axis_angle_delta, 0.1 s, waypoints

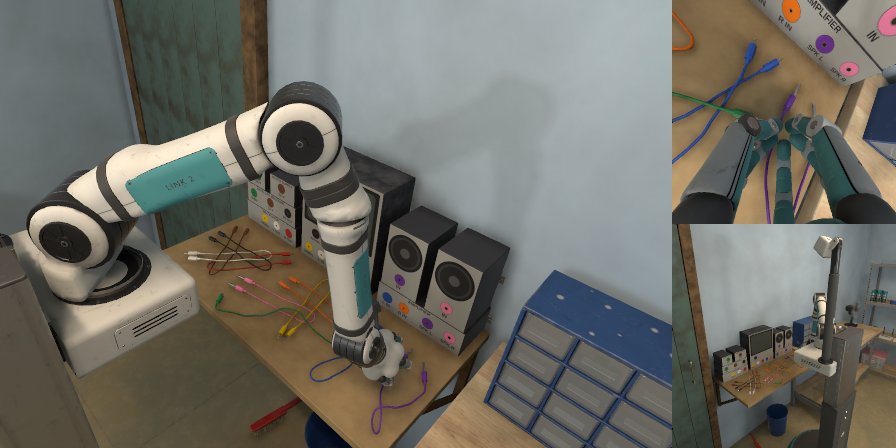R 504 -303 55, 63 3 -78, -20 -96 -19, 15, tips 0 -16 147, 15 -5 147, 9 12 147, -9 13 147, -15 -5 147. Base. Camera -96 -623 853, 63 55 -55, 69 -72 7

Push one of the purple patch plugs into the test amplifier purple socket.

position: 2.0 -0.1 0.0; rotation: -0.92 0.32 -0.21 0.7; gripper: 1.5; index: 0.0 0.0 0.0; middle: 0.0 0.0 0.0; ring: -0.1 0.1 0.0; little: -0.1 0.0 0.0
base: 0.0 0.0 0.0
